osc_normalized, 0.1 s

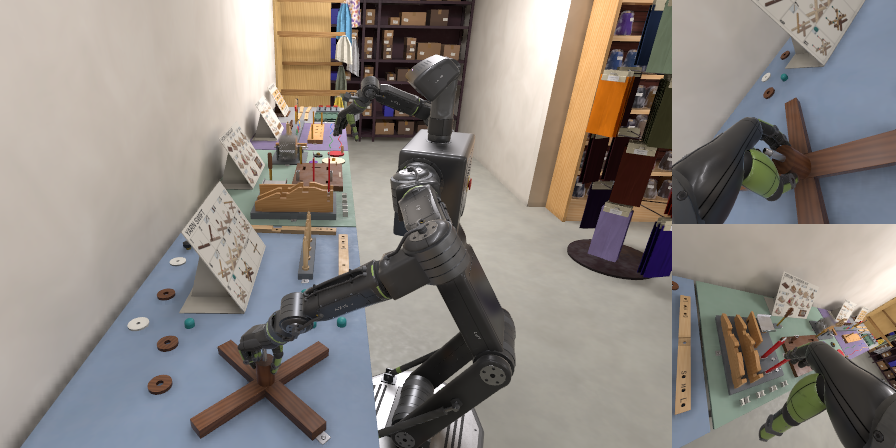R 439 -436 374, 0 0 -100, 90 -43 0, 96, tips 15 -12 123, 21 106 124, 4 106 125, -13 107 122, -28 104 102. L 284 532 73, 1 -2 -100, -99 16 -1, 33, tips 15 -23 124, 23 -71 125, 6 -69 125, -10 -43 56, -22 -42 51. Base. Camera -125 1184 772, 32 -85 -42, -94 -35 1

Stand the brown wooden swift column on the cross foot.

[0.000, 0.000, 0.000, 0.000, 0.000, 0.000, -1.00, 0.000, 0.000, 0.000, 0.000, 0.000, 0.000, 0.000, 0.000, 0.000, 0.000, 0.000, 0.000, 0.000, 0.000, 0.000, 0.000, 0.000, 0.000, 0.000, 0.000, 0.000, 0.61, -0.013, 0.125, 0.050, 0.006, -0.081, 0.025, -0.004, -0.063, 0.026, 0.000, 0.000, 0.000, 0.000, 0.000, 0.000, 0.000, 0.000, 0.000]
